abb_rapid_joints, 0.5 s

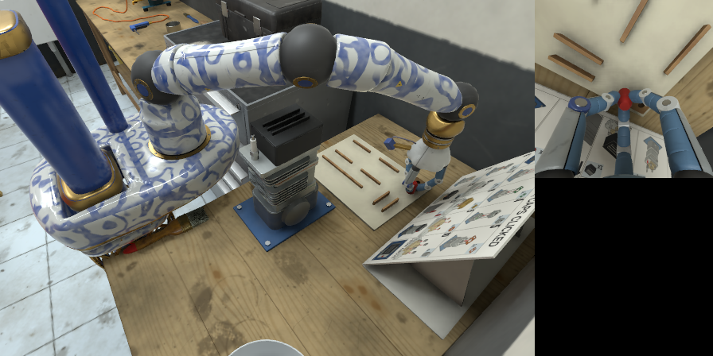R joints 59 70 39 59 -41 64 -26, 516 -405 37, 0 1 -100, 100 6 0, 15, tips 0 -15 146, 14 8 146, -13 7 146. Torso joints 579. Base. Camera -60 -624 622, 35 58 -73, 83 -56 -4
MoveAbsJ [59.4,70.1,39.1,58.5,-40.9,63.7,-26.5], vmax, fine, tool0;
g_MoveTo 14.6;
Set_thumb [0.0,-14.6,146.1];
Set_index [14.5,8.2,146.0];
Set_middle [-12.7,7.5,146.0];
Set_torso [578.9];
Set_base [0.0,0.0,0.0];

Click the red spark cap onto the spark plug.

MoveAbsJ [53.4,64.4,24.3,59.5,-25.2,60.7,-33.2], vmax, fine, tool0;
g_MoveTo 0.2;
Set_thumb [0.0,1.3,137.4];
Set_index [-6.5,-3.8,132.8];
Set_middle [7.1,-3.6,132.7];
Set_base [0.0,-0.1,0.0];
